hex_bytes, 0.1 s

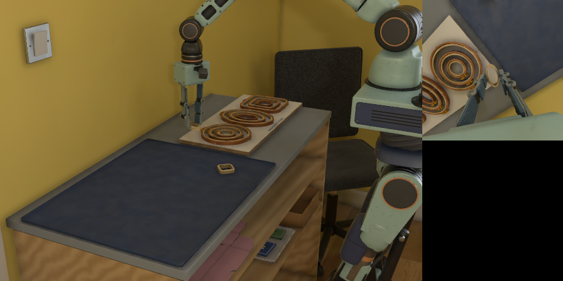R -59 606 1662, -1 100 0, -76 -1 -65, 34. Base. Camera 693, 0 38 93, 100 0 0

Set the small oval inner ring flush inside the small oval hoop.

7EA6D97FE80E80377FFFF800800800
